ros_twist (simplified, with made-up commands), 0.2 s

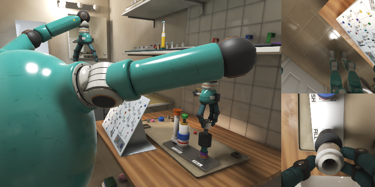R 373 -508 191, -1 -2 -100, 82 -58 0, 29, tips 0 -23 145, 12 25 146, -12 22 146. L 492 193 442, 0 0 -100, 0 -100 0, 126, tips 0 75 145, 12 -74 147, -12 -74 147. Base. Camera -388 -502 463, 91 35 -21, 36 -93 1

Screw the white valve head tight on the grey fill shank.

right_twist: {linear: {x: 0.002, y: 0.004, z: 0.000}, angular: {x: 0.00, y: -0.06, z: -2.08}}
right_gripper: {position: 0.014}
right_thumb: {thumb_x: 0.000, thumb_y: 0.000, thumb_z: 0.000}
right_index: {index_x: 0.000, index_y: 0.000, index_z: 0.000}
right_middle: {middle_x: 0.000, middle_y: 0.000, middle_z: 0.000}
left_twist: {linear: {x: 0.000, y: 0.000, z: 0.000}, angular: {x: 0.00, y: 0.00, z: 0.00}}
left_gripper: {position: 0.126}
left_thumb: {thumb_x: 0.000, thumb_y: 0.000, thumb_z: 0.000}
left_index: {index_x: 0.000, index_y: 0.000, index_z: 0.000}
left_middle: {middle_x: 0.000, middle_y: 0.000, middle_z: 0.000}
cmd_vel: {linear: {x: 0.000, y: 0.000}, angular: {z: 0.00}}
